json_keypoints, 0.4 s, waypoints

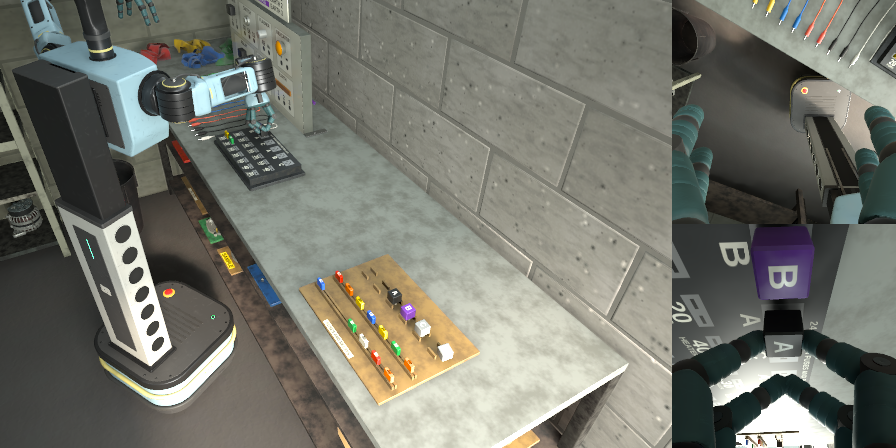R 497 -157 923, -18 -41 -90, 88 -48 3, 19, tips 19 -18 130, 19 18 130, -19 5 126, -19 -4 126. L 400 272 1261, 0 0 -100, 0 -100 0, 112, tips 19 66 131, 19 -66 131, -19 -66 131, -19 66 131. Base. Camera -778 -1250 1828, 66 41 -63, 53 -85 1
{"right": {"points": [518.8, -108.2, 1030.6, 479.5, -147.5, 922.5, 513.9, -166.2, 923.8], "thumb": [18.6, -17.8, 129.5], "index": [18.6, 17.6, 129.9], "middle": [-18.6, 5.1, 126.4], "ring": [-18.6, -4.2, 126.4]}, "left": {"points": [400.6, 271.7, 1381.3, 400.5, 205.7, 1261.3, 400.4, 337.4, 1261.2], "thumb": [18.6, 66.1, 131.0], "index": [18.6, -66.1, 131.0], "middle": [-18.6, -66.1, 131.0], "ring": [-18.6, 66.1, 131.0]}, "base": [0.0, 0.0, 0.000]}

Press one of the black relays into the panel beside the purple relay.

{"right": {"points": [517.9, -109.4, 1014.1, 484.4, -152.6, 906.6, 505.8, -164.2, 907.3], "thumb": [18.7, 13.2, 112.5], "index": [18.6, -26.4, 97.9], "middle": [-18.6, -25.5, 101.5], "ring": [-18.6, 26.1, 101.5]}, "left": {"points": [401.1, 271.5, 1381.3, 400.8, 205.7, 1261.3, 400.7, 337.4, 1261.3]}, "base": [-0.2, -0.1, 0.000]}
